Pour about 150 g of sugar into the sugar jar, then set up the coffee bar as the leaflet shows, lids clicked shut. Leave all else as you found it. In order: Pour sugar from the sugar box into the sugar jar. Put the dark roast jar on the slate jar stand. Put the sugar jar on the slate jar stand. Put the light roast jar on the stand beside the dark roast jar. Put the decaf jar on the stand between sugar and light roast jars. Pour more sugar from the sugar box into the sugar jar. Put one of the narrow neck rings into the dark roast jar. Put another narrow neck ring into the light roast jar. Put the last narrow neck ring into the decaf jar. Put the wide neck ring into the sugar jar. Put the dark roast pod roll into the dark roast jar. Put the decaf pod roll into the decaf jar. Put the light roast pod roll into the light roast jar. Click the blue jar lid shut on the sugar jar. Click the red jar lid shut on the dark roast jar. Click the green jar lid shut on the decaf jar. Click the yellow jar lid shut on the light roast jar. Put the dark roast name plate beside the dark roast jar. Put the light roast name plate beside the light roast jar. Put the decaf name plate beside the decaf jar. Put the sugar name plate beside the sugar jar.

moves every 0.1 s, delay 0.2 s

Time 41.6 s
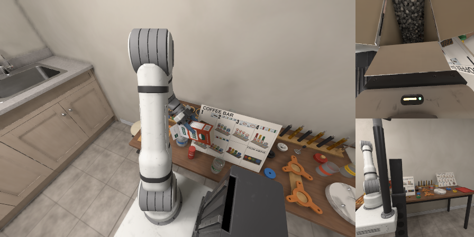C547 R529637358569556454555501583051e487530330 E434547

hold
hold
hold
hold
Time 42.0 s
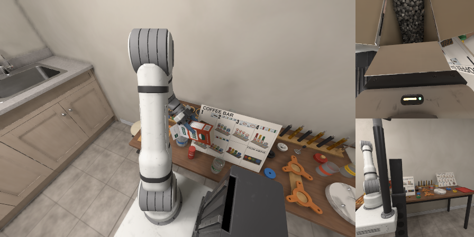C547 R529637358569556454555501583051e487530330 E434547

hold
hold
hold
R503501498502500502500
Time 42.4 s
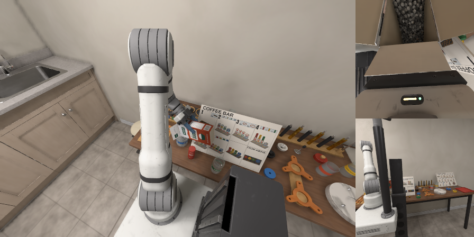C547 R529637358569556454555501583051e487530330 E434547

R505504496504500506500
R506504495505500507500
R506502496505500507500
R505500497505500507500
